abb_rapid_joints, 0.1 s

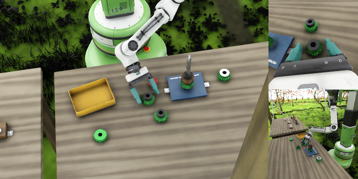R joints -70 43 116 109 16 -73 98, 808 19 31, 77 28 -57, 34 -94 0, 80. Torso joints 538. Base. Camera 1765 -123 1522, -56 5 -83, 18 98 -6
MoveAbsJ [-70.4,43.5,116.0,108.8,16.0,-72.9,98.4], vmax, fine, tool0;
g_MoveTo 79.9;
Set_torso [538.1];
Set_base [0.0,0.0,0.0];

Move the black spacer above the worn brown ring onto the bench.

MoveAbsJ [-73.7,46.0,117.8,116.8,14.5,-78.2,99.2], vmax, fine, tool0;
g_MoveTo 69.9;
Set_base [0.0,0.1,0.0];
